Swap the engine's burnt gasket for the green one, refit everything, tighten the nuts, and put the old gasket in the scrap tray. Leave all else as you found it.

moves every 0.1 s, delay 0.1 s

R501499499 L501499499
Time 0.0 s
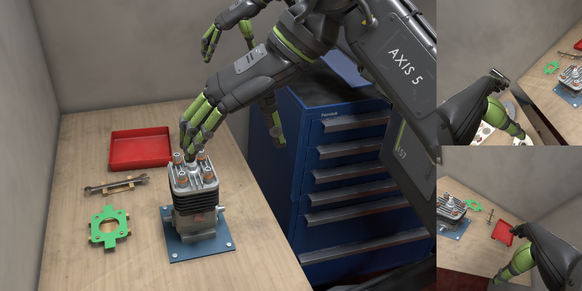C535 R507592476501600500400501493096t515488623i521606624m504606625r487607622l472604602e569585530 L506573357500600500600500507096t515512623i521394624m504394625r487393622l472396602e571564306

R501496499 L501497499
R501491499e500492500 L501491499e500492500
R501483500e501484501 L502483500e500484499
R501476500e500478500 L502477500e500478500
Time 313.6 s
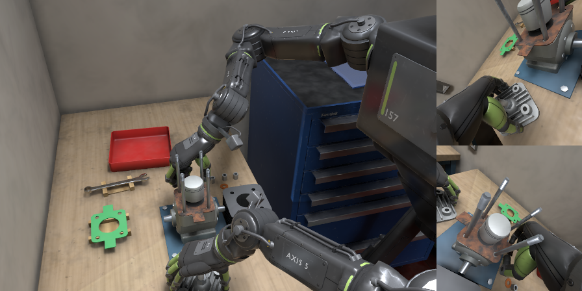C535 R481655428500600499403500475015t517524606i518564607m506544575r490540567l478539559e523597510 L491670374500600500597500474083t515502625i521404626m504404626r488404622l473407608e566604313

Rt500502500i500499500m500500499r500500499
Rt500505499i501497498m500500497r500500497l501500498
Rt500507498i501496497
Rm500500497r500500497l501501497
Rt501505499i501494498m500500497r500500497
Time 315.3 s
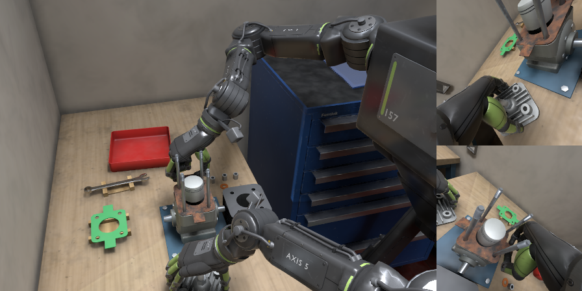C535 R481650428500600498403500475009t517529606i518562608m506544567r490541559l479541554e522595511 L491670374500600500597500474083t516502625i521404626m504404626r487404622l473407608e566604313

R502473500r499501499
R501473500r499501500
R500468500t500503499i501492495
R502472500t500504499i500496499
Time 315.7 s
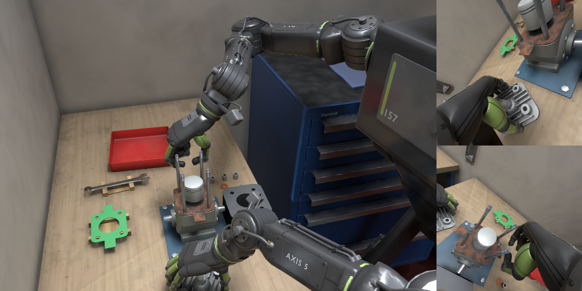C535 R481638428500600498403500475006t517530605i519558606m506544567r490541559l479541554e522592511 L491670374500600500597500474083t515502625i521404626m504404626r487404622l473407608e566604312

R501475499i500497499m500501499r500501499l500500499
R501475499t500503501i500497502m500500508r500499507l500498506e497489499
R501475499t500503502
R501481500t500503502i500497502
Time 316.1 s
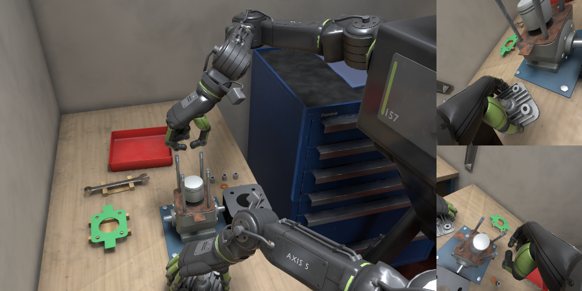C535 R482627428500600498403500475000t517534605i519555607m506543570r490541562l479539557e521588511 L491670374500600500597500474083t515502625i521404626m504404626r487404622l473407608e566604313

R501491500t500504500i500496500
Rt500504500
Rt500501500i500501500
Rt500488500i498517500
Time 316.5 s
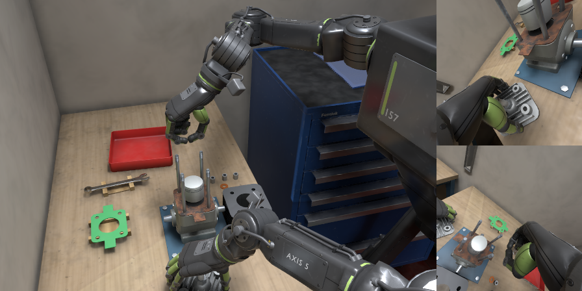C535 R481623428500600498403500475000t517538606i519552608m506543574r490541566l478539560e521586510 L491670374500600500597500474083t515502625i521404626m504404626r487404622l473407608e566604313

R502499499500501500500t499483501i497520500
R502501499i498518500
R502506499500499500500t500492501
R501512500t500497499
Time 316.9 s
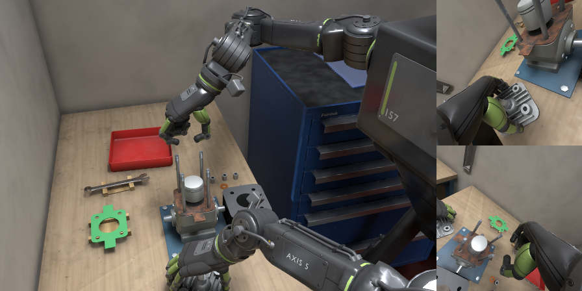C535 R482624428500600498403500475020t516522607i517572608m506544575r490541566l478539560e520586510 L491670374500600500597500474083t515502625i521404626m504404626r487404622l473407608e566604313

R501518500
R501520500
R501521500
R501521500
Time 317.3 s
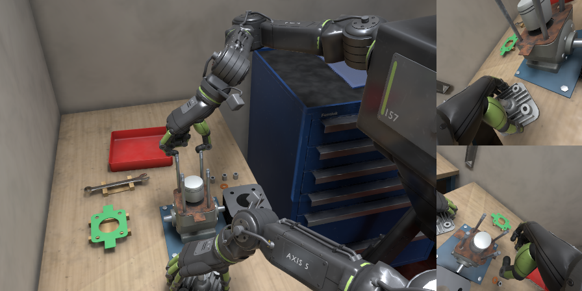C535 R481633428501600498403500474023t517521606i517573608m506544575r490541566l478539560e521589511 L491670374500600500597500474083t515502625i521404626m504404626r487404622l473407608e566604313

R502521500
R502520499
R501520499
R501519500
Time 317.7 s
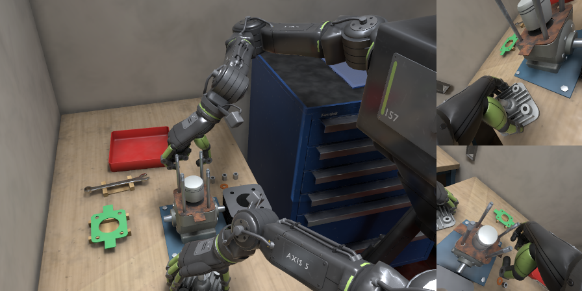C535 R481642428501600498403500474023t517521606i517574608m506544575r490541566l478539560e522592511 L491670374500600500597500474083t515502625i521404626m504404626r487404622l473407608e566604313

R501517500
R501514499
R501512499
R502510500
